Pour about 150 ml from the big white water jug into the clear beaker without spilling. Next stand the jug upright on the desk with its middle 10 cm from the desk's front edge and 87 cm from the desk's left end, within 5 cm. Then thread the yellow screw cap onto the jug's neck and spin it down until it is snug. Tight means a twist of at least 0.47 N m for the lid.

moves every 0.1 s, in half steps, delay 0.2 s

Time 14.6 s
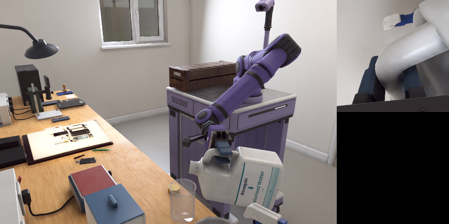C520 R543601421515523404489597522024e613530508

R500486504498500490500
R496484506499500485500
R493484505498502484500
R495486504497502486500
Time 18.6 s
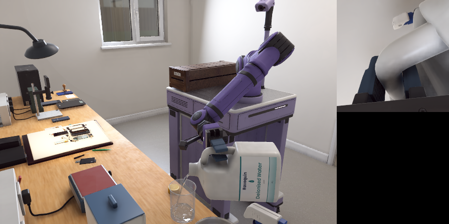C520 R541598422518516403505598518024e607528508

hold
hold
hold
hold
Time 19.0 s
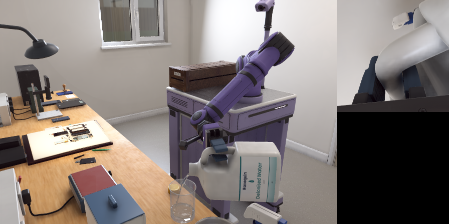C520 R541598422518516403505598518024e607528508

hold
hold
R504492505499500496500
R508494504501500502500
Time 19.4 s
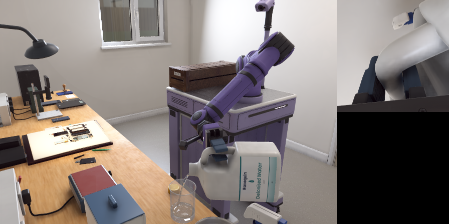C520 R541598422518516403505598518024e607528508

R513498501501500508500
R518498502501500515500
R520496501503500518500
R523490500502498523500
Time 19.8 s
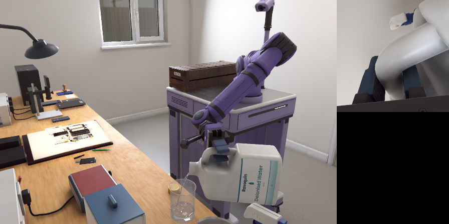C520 R542599422516519403498598519024e610529508

R522486502504500526500
R524482502504500526500
R526474501502500527500
R527472503502500529500
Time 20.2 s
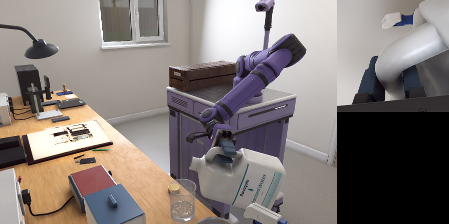C520 R546600421511526404474594522024e619530508

R530472501504500528500
R532474501504500528500
R528476511503500525500
R518474525503502525500
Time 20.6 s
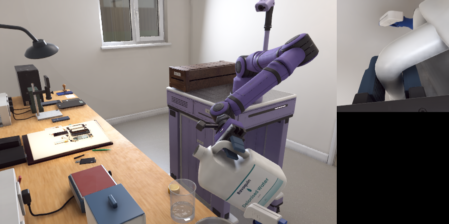C520 R552596420503531405449582525024e632530509

R496472553503508520500
R478470577501512515500e545500511
R465472590502514512500e536500510
R462472593503516514500e528490511
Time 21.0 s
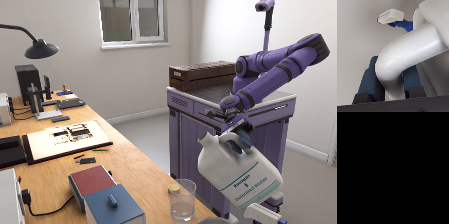C520 R555593426494534406434569529024e643529511

R458470593500518513500e519488510
R456472593502516512500e513492506
R452472595503516514500e506494504
R448472594503516514500e503498501
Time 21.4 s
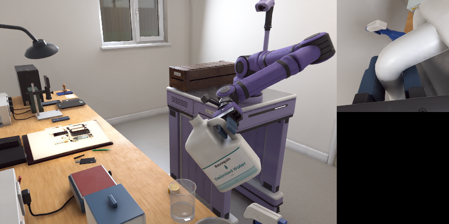C520 R547589445479535409431561539024e650529513

R446478589503516514500e495504498
R441482588505518513500e489508493
R436486586508518514500e483516489
R434488585508518514500e474520486
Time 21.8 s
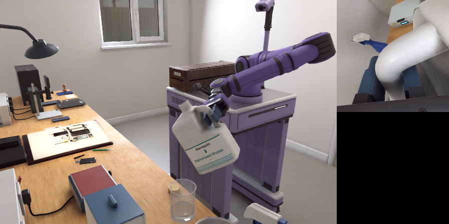C520 R536585464465536413431553550024e650528514

R428492581508518514500e466526483
R425498579509518514500e459532481
R422504572510518515500e452536480
R420508566510516515500e448540481
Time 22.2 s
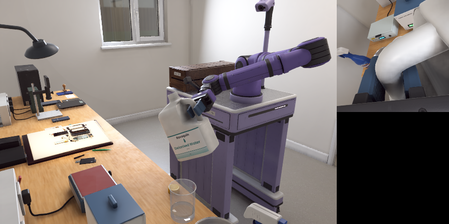C520 R521585482450536421434543561024e644533510

R418510565511516513500e442544481
R417512563512518510500e441544484
R417516557513518512500e439548487
R416520549513516512500e436552490
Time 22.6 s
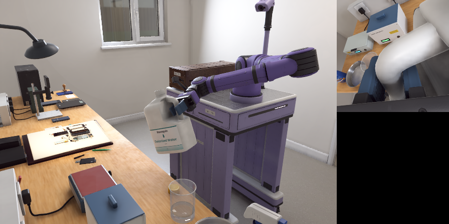C520 R503588496437535430438532572024e632543506

R414524550512516510500e433552493
R413526548512516510500e432552496
R414526545514514510500e434554499
R414528543516514509500e433554504
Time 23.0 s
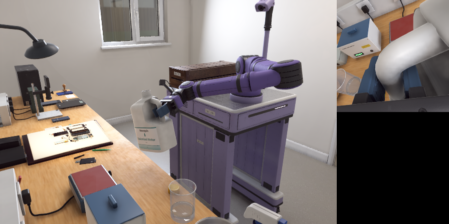C520 R484594506427534441445522581024e617554503

R414530543517514511500e436554507
R415534541517514511500e438556511
R418534537518514508500e438554512
R425532535517512506500e445550514
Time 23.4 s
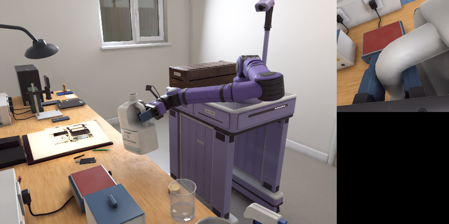C520 R464602514419533451453512587024e601566504

R446534527513510506500e461548515
R468534518510506505500e480542510
R488518509510504503500e495524504
R498500507e503508501
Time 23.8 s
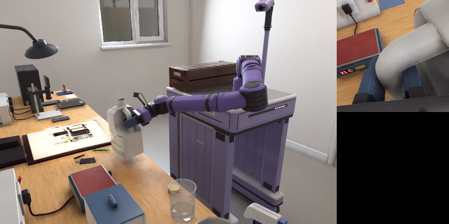C520 R448612521414532461460504591024e588578507

Re506506500
Re506508500
R501490504509500507500e506510500
R501490504511500511500e506510500
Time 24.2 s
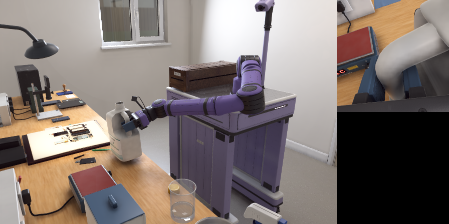C520 R446615521413533463462503592024e586580508

R501490504511500511500e504508500
R503492503508500505500e502504499
R503498503e503508501
R501508504e503524503
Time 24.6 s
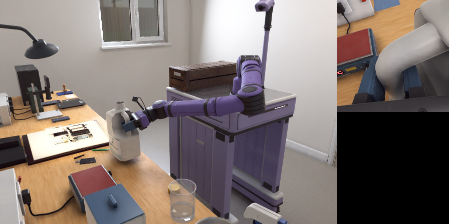C520 R446615521412530463461500592024e587581508

R501516504508500505500e504534505
R502514506509500507500e504528505
R504506505e503518503
Re503512501
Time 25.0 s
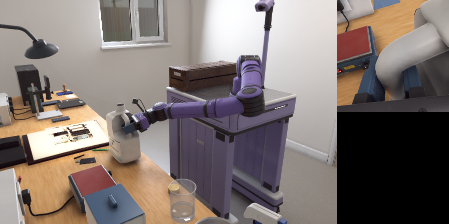C520 R446619521412531463461500592024e587583508

hold
hold
R499496503501500502518
hold
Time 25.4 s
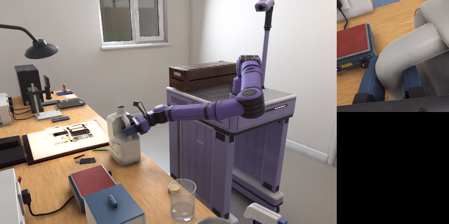C520 R446621521412530463461499592024e587584508

hold
hold
R504502505
R514496510
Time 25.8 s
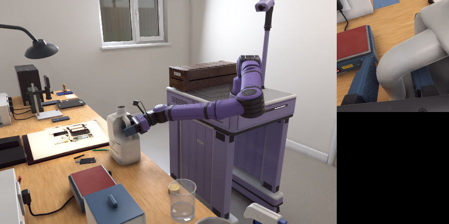C520 R446620521412529463461499592042e587584508

R526490514
R538486516
R544484520
R556480524499502498500
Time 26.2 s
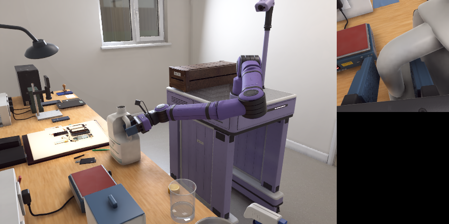C520 R449620522412530463461498592042e589584508

R565478525497508493522
R563484513494520479500
R553496499489530466500e533362485
R548502480487536460500e524350495
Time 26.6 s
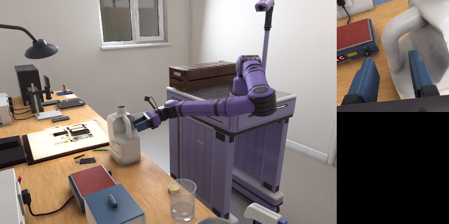C520 R461616527412531465463500593050e599580505

R546508463488536462500e512340508
R546512451488534464500
R548516439488532464500
R548520429488532464500
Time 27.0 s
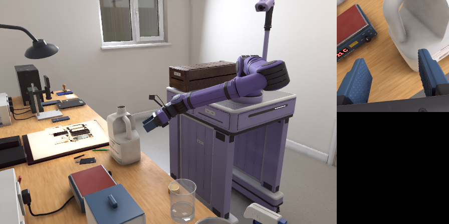C520 R472617523416552483489514598064e605549504

R547524420488534464500
R547524414488534462500
R548530407487534460500e377426576
R547534403486536458500
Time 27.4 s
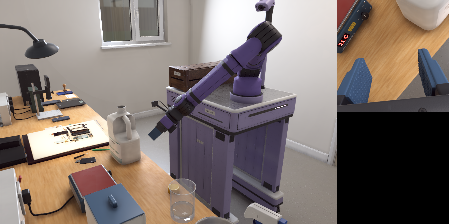C520 R482622508431572497519522596064e593515515

R548544405486538458500
R543548411486538456500
R539554423486538456500
R530554437484538457500
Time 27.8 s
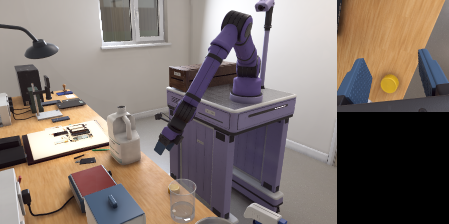C520 R493629486455589505551520584064e569507528

R525556454485534461500
R515548473488530468500
R510538486491522476500
R505526496494514483500
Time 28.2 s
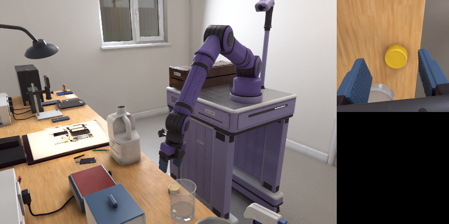C520 R500640471486599504576508564064e552520531

R503512501496508491500
hold
hold
hold
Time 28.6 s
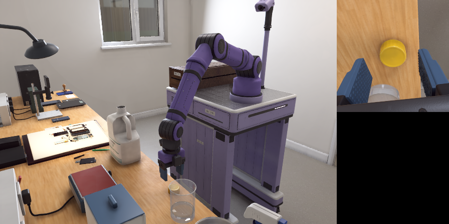C520 R501646469500600500584500554064e546526533

hold
hold
R501500502
R503502501
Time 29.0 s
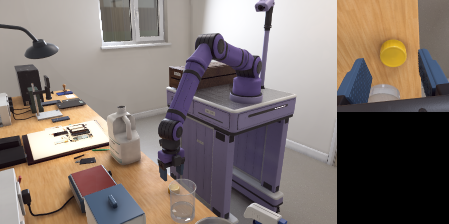C520 R501646469500600500584500554064e545526533

hold
hold
hold
R503508497
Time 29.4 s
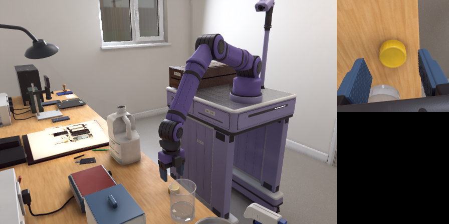C520 R502647469500600500584500554064e546527533

R507522489
R510536486
R509542484
R507538489
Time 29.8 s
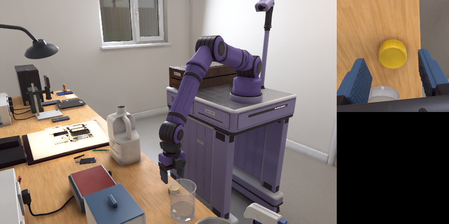C520 R502650467500600500584500554064e546530531

R505530496
R501522502
R501518502
R501510502
